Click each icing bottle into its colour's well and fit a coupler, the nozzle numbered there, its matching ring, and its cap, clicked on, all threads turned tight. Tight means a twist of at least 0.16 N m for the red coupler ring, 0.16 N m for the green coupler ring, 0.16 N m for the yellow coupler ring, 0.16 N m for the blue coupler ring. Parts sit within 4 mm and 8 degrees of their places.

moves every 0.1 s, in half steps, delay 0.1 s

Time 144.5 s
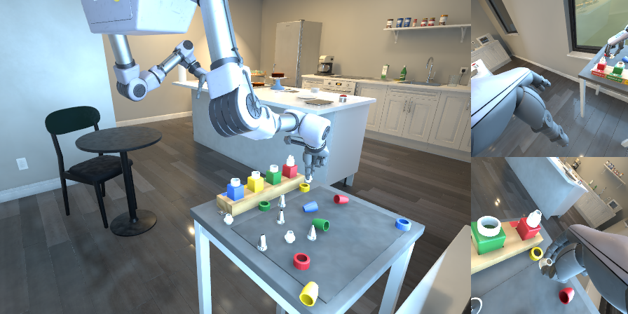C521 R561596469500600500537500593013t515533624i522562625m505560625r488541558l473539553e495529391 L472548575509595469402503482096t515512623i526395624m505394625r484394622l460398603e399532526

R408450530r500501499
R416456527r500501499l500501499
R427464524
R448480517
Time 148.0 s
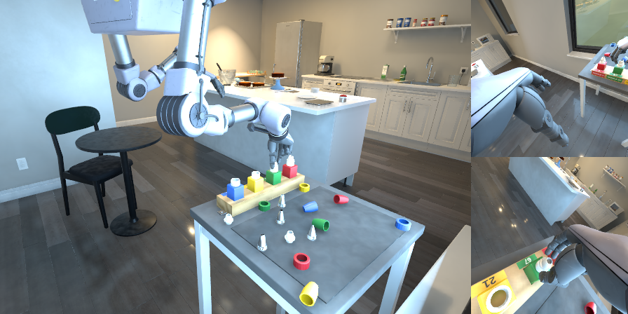C521 R536592477497600503537498593036t514522625i523572625m505572625r489540566l473538559e473531398 L472548575509595469402503482096t515512623i526395624m505394625r484394622l460398603e399532526

R500490500
R499474498
R492466488500494500500
R479472472500486500500
R463482451500472500500
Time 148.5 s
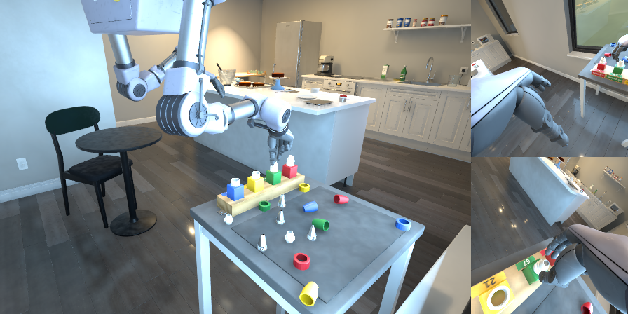C521 R535586475497600503534498594036t514521625i523572625m505572625r489540566l473538559e473529393 L472548575509595469402504482096t515512623i526395624m505394625r484394622l460398603e399532526

R446488432500458500500
R437494419500448500500
R434498416498442501500
R435500418499436498500
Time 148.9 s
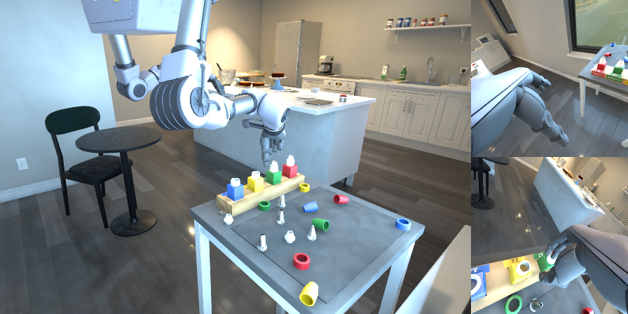C521 R524584461498600502503498600036t515521625i523572625m505572625r489540566l473538559e478516372 L472548575509595469402503482096t515512623i526395624m505394625r484394622l460398603e399532526

R433500418499432498500
R432506417500430500500
R433510418500430500500
R440522424500436500500
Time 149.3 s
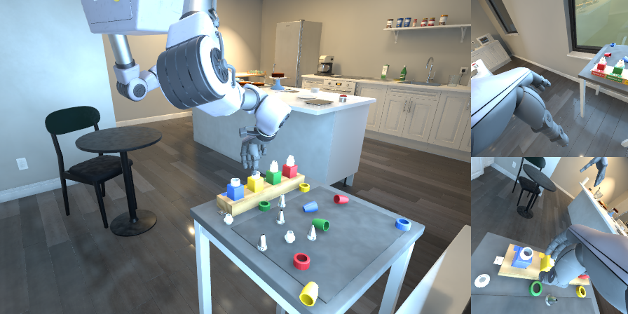C521 R510585443499600500456499590036t515521625i523572625m505572625r489540566l473538559e487502358 L472548575509595469402503482096t515512623i526395624m505394625r484394622l460398603e399532526

R445536431500442500500
R453554440500448500500
R463570453500454500500
R476570471500464500500
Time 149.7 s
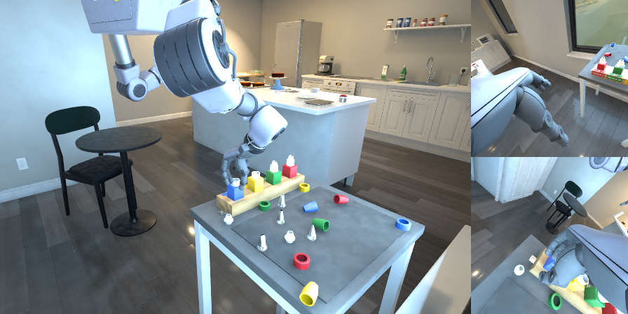C521 R499593430500600500424500565036t515521625i523572625m505572625r489540566l473538559e481504360 L472548575509595469402503482096t515512623i526395624m505394625r484394622l460398603e399532526

R485560485500476500500
R493540494498488501500
hold
R500504500
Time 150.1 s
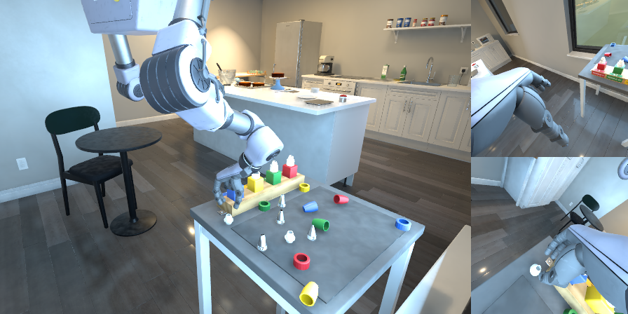C521 R496604427500600500415499553036t515521625i523572625m505572625r489540566l473538559e476511366 L472548575509595469402503482096t515512623i526395624m505394625r484394622l460398603e399532526

hold
hold
R502522499
R502542499
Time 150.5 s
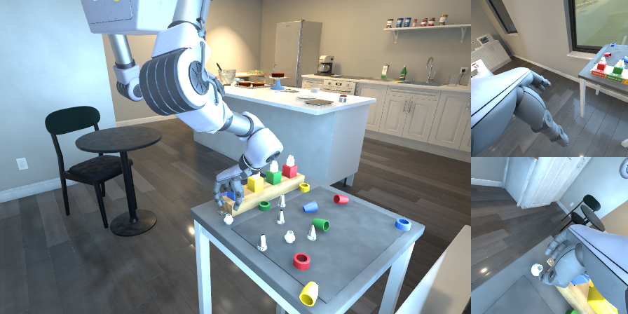C521 R496605427500600500415500553036t515521625i523572625m505572625r489540566l473538559e476512367 L472548575509595469402503482096t515512623i526395624m505394625r484394622l460398603e399532526

R500552500
R500546500
R500528500
hold
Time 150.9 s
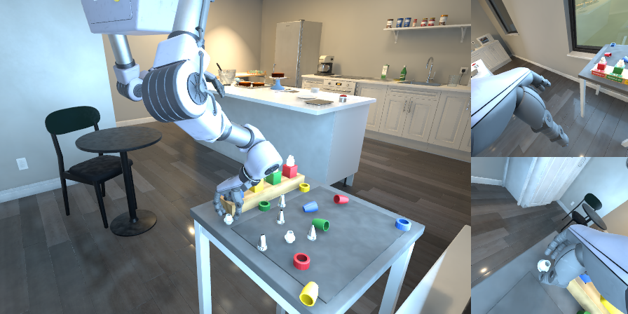C521 R496615426499600500415499553036t515521625i523572625m505572625r489540566l473538559e475517373 L472548575509595469402503482096t515512623i526395624m505394625r484394622l460398603e399532526

hold
hold
Rt500505500i500497500m500497500
Rt500506500i500495500m500496500
Rt500506500m500496500
